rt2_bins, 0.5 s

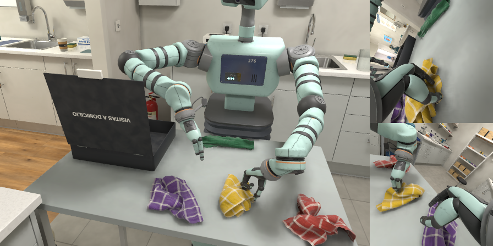R 542 -110 123, -9 25 -97, 94 34 0, 18, tips 13 18 104, 13 61 105, 5 37 62. L 572 56 13, 15 -14 -98, 67 74 0, 15, tips 12 -20 105, 13 -58 106, 5 -37 62. Base. Camera 1310 -9 598, -89 -18 -43, -20 98 1

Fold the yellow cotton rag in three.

0 128 128 128 128 128 128 198 128 128 128 128 128 128 128 128 128 128 128 128 128 128 128 255 128 123 128 129 134 128 128 128 128 128 128 128
